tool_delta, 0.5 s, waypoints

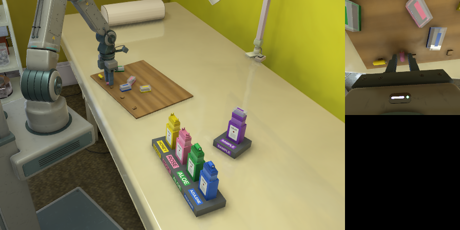R -262 857 1432, 0 100 0, 57 0 -82, 30. Base. Camera 886, 3 59 81, 100 -4 0

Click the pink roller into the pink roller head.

R500499506500500500478 B500500500
